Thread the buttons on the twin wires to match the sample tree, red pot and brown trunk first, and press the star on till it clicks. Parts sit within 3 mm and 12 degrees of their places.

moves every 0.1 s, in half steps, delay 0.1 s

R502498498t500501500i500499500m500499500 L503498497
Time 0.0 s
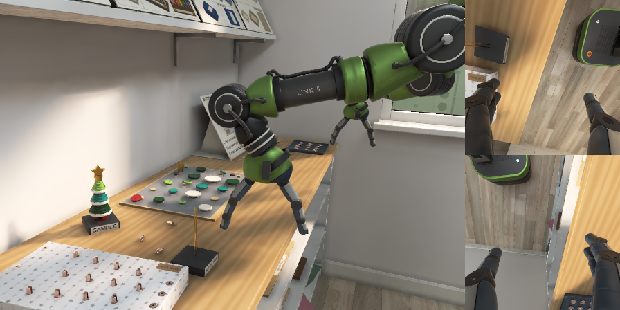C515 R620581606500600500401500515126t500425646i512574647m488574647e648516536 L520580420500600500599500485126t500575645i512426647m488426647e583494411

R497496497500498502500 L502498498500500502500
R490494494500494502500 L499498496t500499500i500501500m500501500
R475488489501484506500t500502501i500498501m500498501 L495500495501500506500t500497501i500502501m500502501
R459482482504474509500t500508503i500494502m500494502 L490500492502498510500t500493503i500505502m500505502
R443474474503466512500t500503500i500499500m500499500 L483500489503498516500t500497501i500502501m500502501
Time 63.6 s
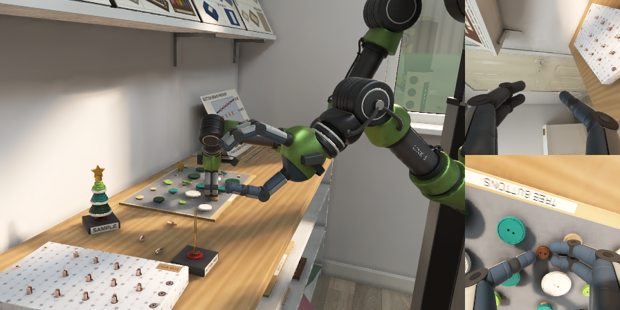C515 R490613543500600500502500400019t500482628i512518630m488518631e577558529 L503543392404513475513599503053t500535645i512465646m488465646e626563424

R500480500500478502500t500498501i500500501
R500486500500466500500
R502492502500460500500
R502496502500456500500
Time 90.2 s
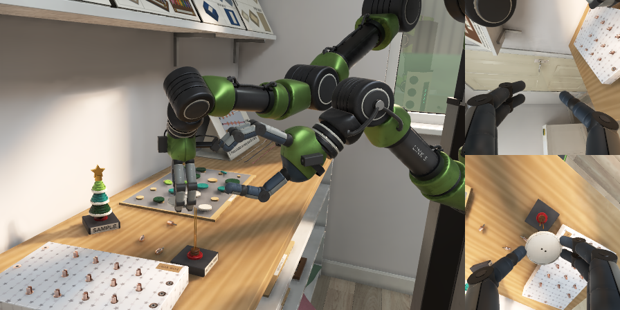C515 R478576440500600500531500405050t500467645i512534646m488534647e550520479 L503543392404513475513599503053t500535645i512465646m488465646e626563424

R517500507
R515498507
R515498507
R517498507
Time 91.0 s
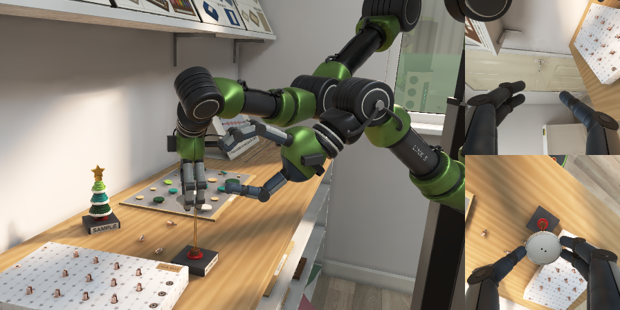C515 R482576442500600500531500405050t500467645i512534646m488534647e553526481 L503543392404513475513599503053t500535645i512465646m488465646e626563424

R517498507
R515502507
R511504507
R506508506
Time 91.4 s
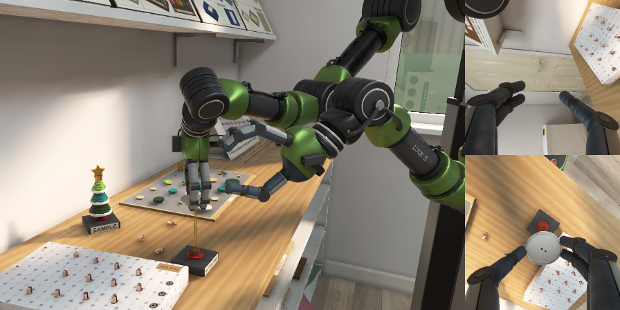C515 R485577442500600500531500405050t500467645i512534646m488534647e555529482 L503543392404513475513599503053t500535645i512465646m488465646e626563424

R504510504
R504512502
R502514502
R502512502
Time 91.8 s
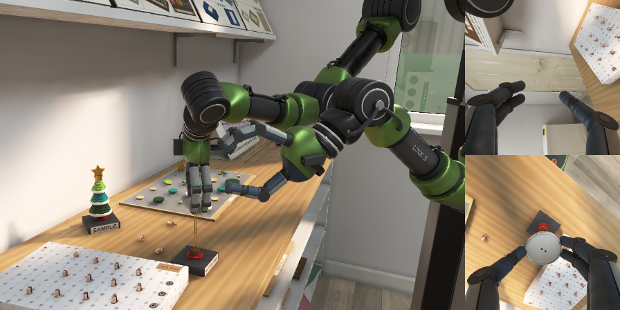C515 R485578443500600500531500405050t500467645i512534646m488534647e556530482 L503543392404513475513599503053t500535645i512465646m488465646e626563424

R502512502t500515497i500485497m500485496
R502512504
R502512504
R502510504
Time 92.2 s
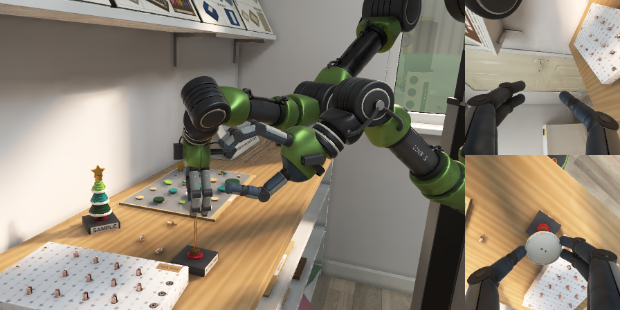C515 R485581443500600500531500405050t500467645i512534646m488534646e556530483 L503543392404513475513599503053t500535645i512465646m488465646e626563424

hold
hold
hold
hold
R502506502
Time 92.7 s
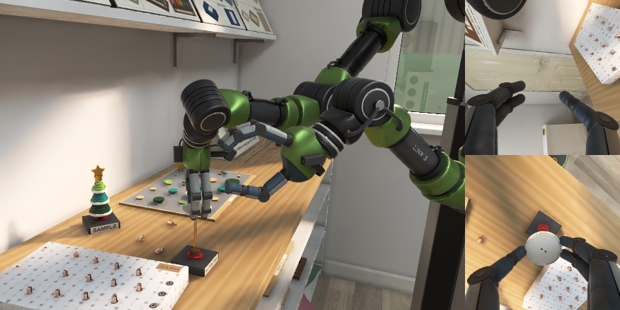C515 R485582443500600500531500405050t500467645i512534646m488534646e556530483 L503543392404513475513599503053t500535645i512465646m488465646e626563424

R502514502
R502532502
R502546504
R502560504
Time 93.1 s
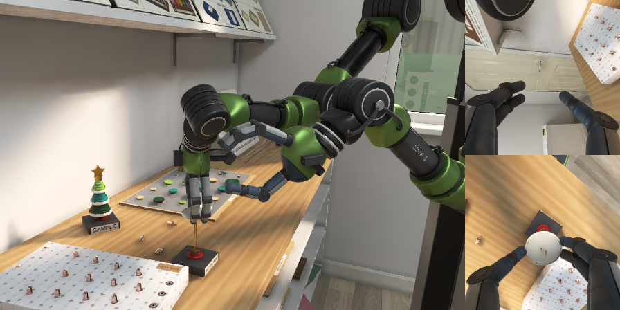C515 R485585443500600500531500405050t500467645i512534646m488534646e556530483 L503543392404513475513599503053t500535645i512465646m488465646e626563424

R502568504
R502570504
R502566504
R502552504
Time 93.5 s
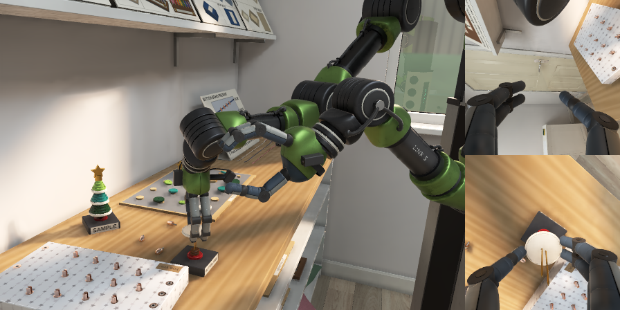C515 R485596443500600500531500405050t500467645i512534646m488534646e555529482 L503543392404513475513599503053t500535645i512465646m488465646e626563424

R502536504
hold
R502508502t500512498i500489498m500489498
Rt500504500i500496500m500496500
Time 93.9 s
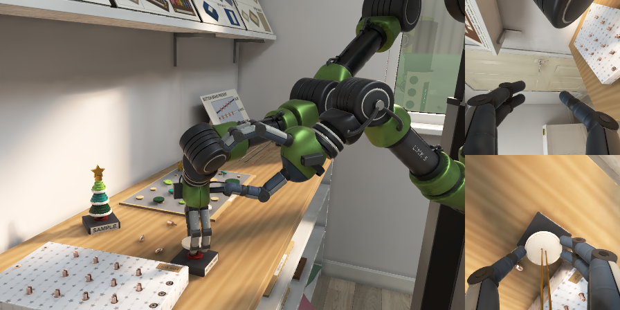C515 R485602443500600500531500405050t500467645i512534646m488534646e554528482 L503543392404513475513599503053t500535645i512465646m488465646e626563424

Rt500499500i500501500m500501500
Rt500498500i500502500m500502500
Rt500497500i500503500m500503500
Rt500496500i500504500m500504500
